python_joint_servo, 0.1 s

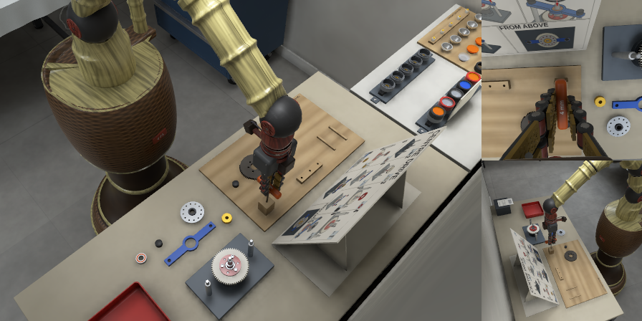R joints 3 20 29 81 1 51 5, 643 -30 135, -3 2 -100, -15 -99 -1, 14. Torso joints 248. Base. Camera 908 -507 1039, -34 45 -83, 79 61 1
arm.servo_j([0.059, 0.351, 0.511, 1.415, 0.023, 0.888, 0.079])
arm.gripper.move(0.014)
torso.move(0.248)
base.move(0.000, 0.000, 0.000)

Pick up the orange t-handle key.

arm.servo_j([0.062, 0.325, 0.486, 1.411, 0.025, 0.941, 0.077])
arm.gripper.move(0.000)
